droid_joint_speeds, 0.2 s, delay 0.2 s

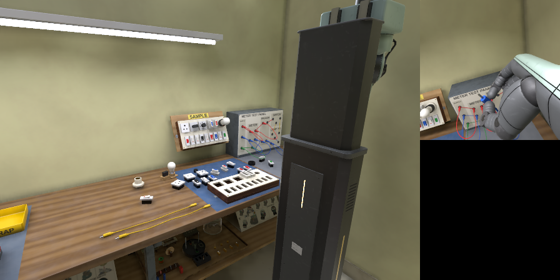R joints -30 39 125 68 -108 40, 348 423 501, -63 46 -62, 47 87 16, 0, tips 23 41 129, 25 66 131, 8 54 78, -14 51 69. Torso joints 672. Base. Camera -853 -455 551, 51 82 -26, 85 -52 0

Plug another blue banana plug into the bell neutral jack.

[0.01, 0.00, -0.05, 0.00, 0.01, -0.04, 1.00, 0.000, 0.000, 0.000, 0.000, 0.000, 0.000, 0.000, 0.000, 0.000, 0.000, 0.000, 0.000, 0.000, 0.079, 0.002, 0.21]
